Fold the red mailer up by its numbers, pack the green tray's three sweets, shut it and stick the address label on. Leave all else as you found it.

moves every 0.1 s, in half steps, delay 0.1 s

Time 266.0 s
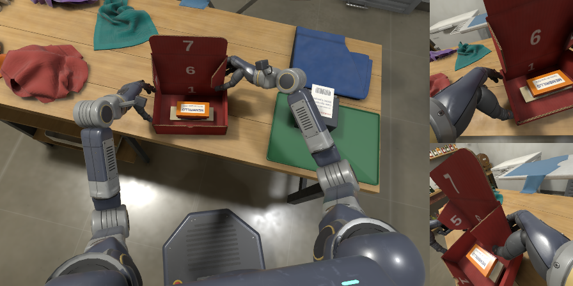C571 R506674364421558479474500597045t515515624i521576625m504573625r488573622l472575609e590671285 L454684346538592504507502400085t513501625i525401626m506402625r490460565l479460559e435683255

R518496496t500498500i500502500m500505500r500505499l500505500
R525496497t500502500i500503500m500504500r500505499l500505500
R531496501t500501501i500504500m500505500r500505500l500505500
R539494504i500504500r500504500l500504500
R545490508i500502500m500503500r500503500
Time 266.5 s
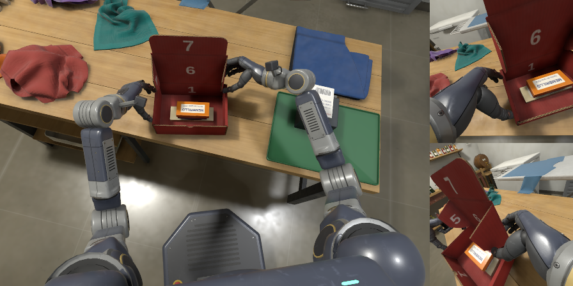C571 R513672363421558479474500597053t515513624i521581625m504580625r487581622l472583609e593671283 L454684346538592504507502400085t513501625i525401626m506402625r490460565l479460559e435683255

R552476503501500497500t500491500i500509500m500510500r500510500l500509499
R556458496506500493500t500491500l500509499e534480498
R527438496513500485500
R488424499518502476500
R462426500522502470500
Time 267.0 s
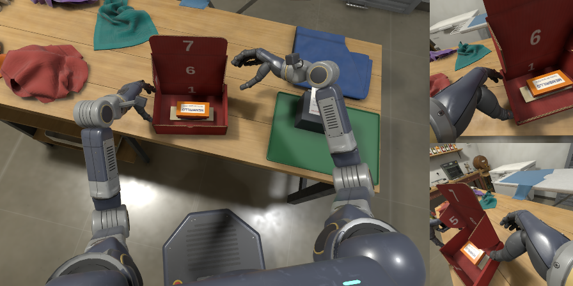C571 R521659363428567485475494597071t515504625i521590625m504590625r487590622l472593608e599664285 L454684346538592504507502400085t513501624i525401626m506402625r490460565l479460559e435683255

R456438500522500470500
R456448500522500472500
R456450500522502472500
R456450500522502472500e489436547
R453452499522502472500
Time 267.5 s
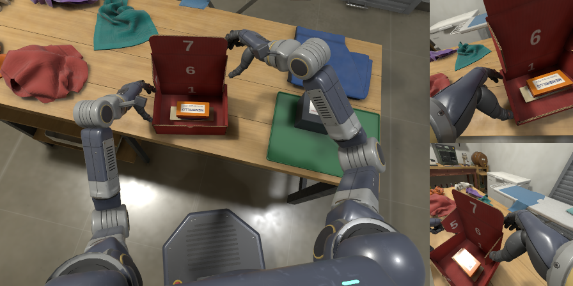C571 R509643363451587505472479594072t515503625i521590625m504590625r487590622l472592608e597649298 L454684346538592504507502400085t513501624i525401626m506402625r490460565l479460559e435683255

R454452501522502472500
R453452499522500472500
R456452500522500472500
R456452500522502472500
R454454501522502472500e449430532
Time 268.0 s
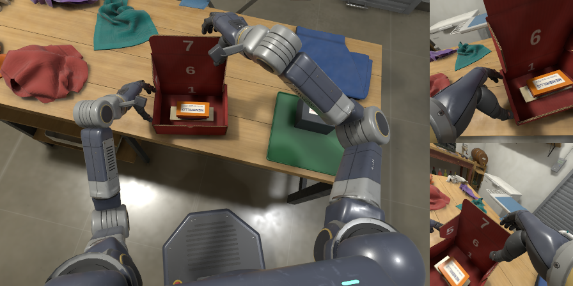C571 R499631364473594523467469589072t515503625i521590625m504590625r487590622l472592608e587631310 L454684346538592504507502400085t513501624i525401626m506402625r490460565l479460559e435683255

R453460499522502470500e446428527
R460478499522502470500e449446519
R467500500522500472500e461466511
R476532509517500479500e472494506
R485560520511502486500e486520502
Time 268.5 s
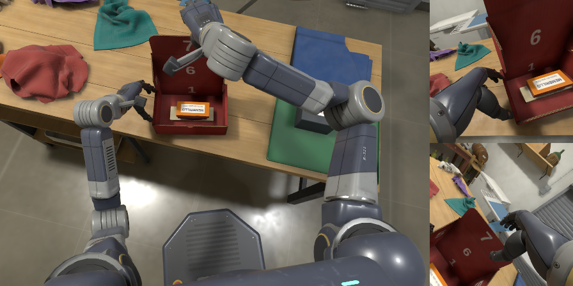C571 R489628364498591542459461582072t515503625i521590625m504590625r487590622l472592608e575619314 L454684346538592504506502400085t513501625i525401626m506402625r490460565l479460559e435683255

R496584528e499536498
R500592533502500499500
R503570525511500499500
R504534514524500500500t500501500i500499500m500499500l500499500
R504508498531498501500t500504500i500497500
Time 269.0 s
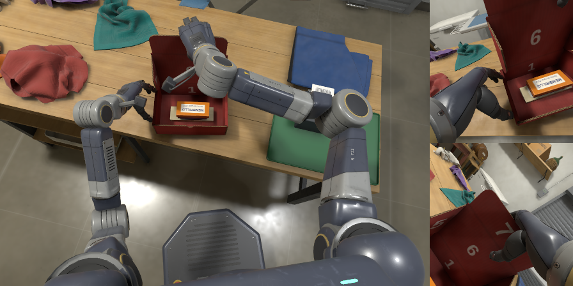C571 R488646371501586551458454578071t515503625i521590625m504590625r487590622l472592608e576629313 L453684346538592504507502400085t513502624i525401626m506402625r490460565l479460559e435683255

R504500489536498501500t500509500i500495500m500497500r500494500l500495501
R504500485538500500500t501514500i500493500m500496500e510520493
R504502485538500500500t501516499i500492500m500496500
R505502487538500500500t500512499i500495500
R505504487539500499500t500509499i500495500m500495500r500497500l500497500
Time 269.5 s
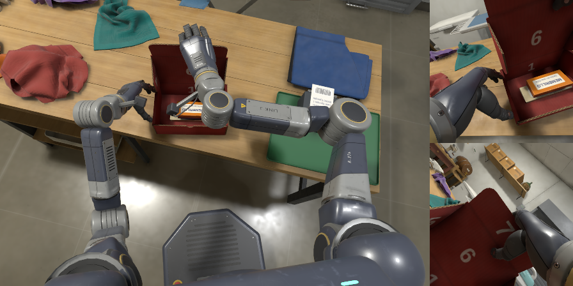C571 R488645368500564577458430558057t516512625i521582625m504585625r487585622l472587609e579636311 L454684346538592504507502400085t513502624i525401626m506402625r490460565l479460559e435683255

R505506487539500499500t499505500i500498500m500497500r500494500l500494500e501522493
R505508487539500499500 Lt501502500i498504500r500500501l500501501
R504510489539500498500 Lt500502500i497505501
R506510493534500498500 Li497506501
R504508498522500499500 Li496507502
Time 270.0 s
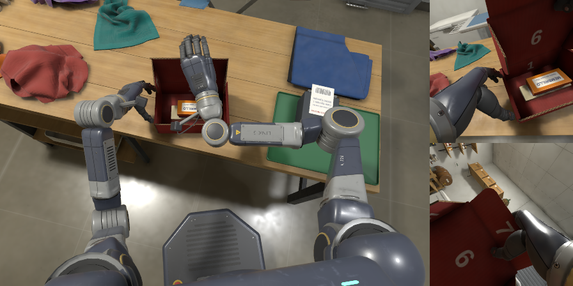C571 R489645364500535594458415531053t516513625i521581625m504582625r488579622l472581609e579642309 L454685346538592504506501400090t515505624i526397624m506402625r490460566l479461560e435683255

Rt500507499i500496500m500497500r500496500l500496500 Li496508502
Li496509502
R501500502500500500500 L501500502500500500500
Li496510502
L500502500i497509501
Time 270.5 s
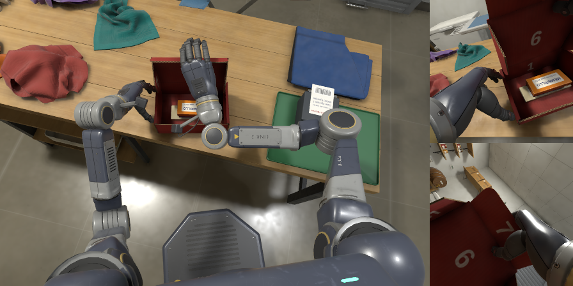C571 R489645364500533595458414530048t515516624i520578625m504580625r488575622l472577609e579643309 L454684347539592506507503400087t515505624i523404626m506402625r490460566l479461560e436684254

Li498505501
R502500499t500506500i500496500m500497500r500499500l501499500
Rt500507500i500495500m500496500r500497500l501497500 L503506497i500504501
R503502503506500499500t500509499i500495500 L503516497488502503500
R506504504514500498500t500511499i500495500m500496500r500497500l500497500 L504526494482502504500i500503500
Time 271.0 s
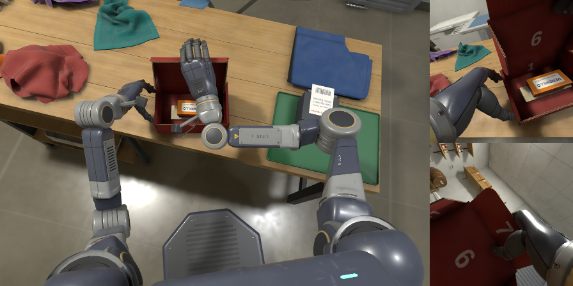C571 R489645364501531595458414529043t516517624i520575625m504576625r488573622l473575609e579643309 L454684346538592504506501400087t515505624i523403626m506402625r490460566l479461560e435683255

R506508499526500499500t500512498i500494499m500496499r500497500l500497500 L506530495484502503500i500503500
R505512496532498498500t500513498i500494499m500496499r500497500l500497500 L507530497
R501510497524498500500t500511498i500494499m500496499r500497500l500496500
R501500497509498500500t500510498i500494499m500496500r500497500 Li497506501
R501482473497500499500t501509498
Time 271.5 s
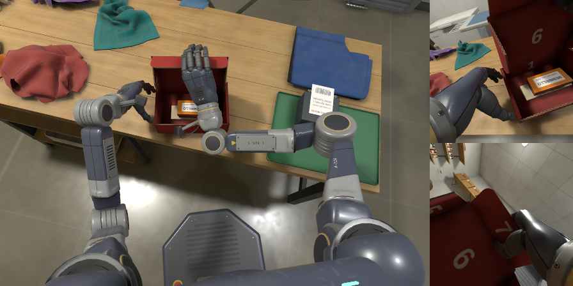C571 R490646363500514599458410513024t516530623i520567624m504570624r488568622l473570609e578645308 L453684346538593503507500400088t515505624i525401625m506402625r490460566l479461560e435683256

R502462446492500497500t501510498i500494499m500496500r500497500l500497500e508488503 Li496506502
R500446434491498495500t499513497m500496500r500497500l500497500e507480506
R501442436489498496500i500495499m500496499r500496500l500496500e505482506
R501440453485500496500t500507498i500494499m500496499r500496500l500496500e495480509 Li496505501
R500438471482498495500t501506498i500494499m500496499r500499500l500499500e496474511
